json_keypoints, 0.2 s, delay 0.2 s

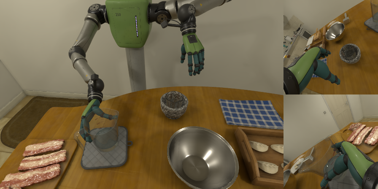R 799 73 113, 52 77 -37, 83 -56 1, 96, tips 14 -27 112, 21 109 123, 3 102 125, -13 99 122, -27 98 106. L 476 382 219, 1 0 -100, -92 -39 -1, 96, tips 15 9 124, 21 -103 125, 4 -102 125, -13 -103 122, -27 -101 104. Camera 1100 329 587, -73 -20 -66, -21 98 -7
{"right": {"points": [736.8, -19.1, 158.2, 751.0, 105.5, 113.1, 847.3, 40.7, 113.9], "thumb": [14.1, -27.2, 111.9], "index": [20.7, 108.8, 122.9], "middle": [2.9, 101.9, 125.2], "ring": [-12.8, 98.8, 121.7], "little": [-27.4, 97.6, 105.8]}, "left": {"points": [475.2, 381.3, 339.3, 422.5, 359.4, 218.8, 529.5, 404.2, 219.7], "thumb": [14.7, 9.1, 123.9], "index": [21.1, -102.6, 125.3], "middle": [3.6, -102.5, 125.3], "ring": [-12.9, -103.4, 121.7], "little": [-27.3, -100.6, 104.3]}}

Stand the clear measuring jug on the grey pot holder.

{"right": {"points": [738.6, -23.6, 148.2, 753.2, 100.9, 102.9, 849.3, 35.8, 103.7], "thumb": [19.2, 11.8, 124.9], "index": [20.3, 90.7, 128.0], "middle": [3.1, 88.3, 125.2], "ring": [-11.7, 94.2, 122.1], "little": [-27.4, 97.6, 106.0]}, "left": {"points": [474.7, 381.2, 339.5, 422.0, 359.2, 219.0, 529.0, 404.0, 219.9], "thumb": [14.8, 8.4, 124.4], "index": [21.0, -102.8, 125.3], "middle": [3.6, -103.3, 125.3], "ring": [-12.9, -103.6, 121.7], "little": [-27.6, -102.3, 103.3]}}
